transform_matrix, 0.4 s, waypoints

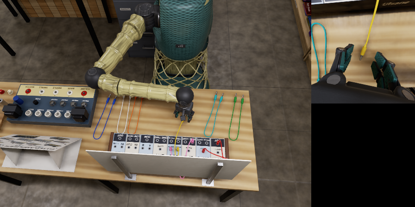R 652 37 906, -2 1 -100, -35 -94 0, 61. Base. Camera 1233 19 2160, -46 -10 -88, -8 99 -7
matrix: 0.938 -0.346 -0.023 0.652 -0.346 -0.938 0.013 0.037 -0.026 -0.004 -1.000 0.906; gripper: 0.061
base: 0.000 0.000 0.000

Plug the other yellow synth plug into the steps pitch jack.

matrix: 0.938 -0.345 -0.028 0.652 -0.345 -0.939 0.010 0.036 -0.030 0.000 -1.000 0.886
